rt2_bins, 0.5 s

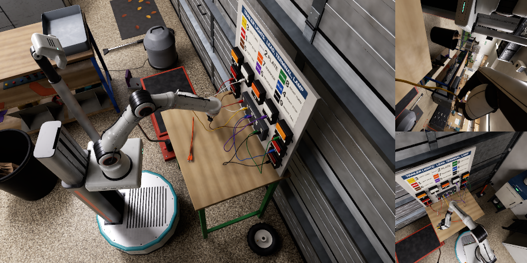R 439 413 216, -18 91 -38, -98 -20 0, 0, tips 21 53 176, 24 81 179, 9 63 90, -15 60 80, -31 60 72. Base. Camera 557 -707 1564, -2 53 -85, 100 -5 -5

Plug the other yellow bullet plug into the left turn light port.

0 150 140 185 132 127 54 255 128 128 128 128 128 128 128 128 128 128 128 128 128 128 128 128 128 128
